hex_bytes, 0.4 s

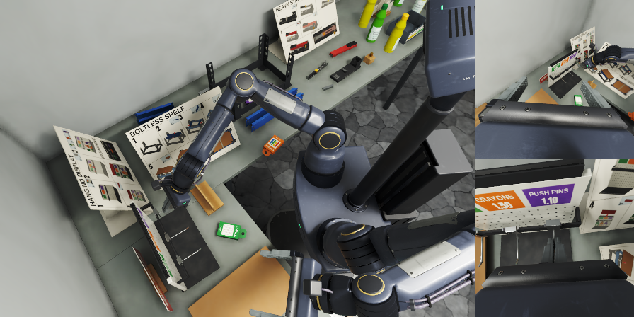R -285 962 351, -49 81 -31, -54 0 84, 3. L 29 671 75, -84 50 19, 22 0 98, 110. Base. Camera 1149, -3 87 50, 100 3 0

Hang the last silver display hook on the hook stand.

7EE7F083C8117FC7E9FFF800800800800800800000800800800
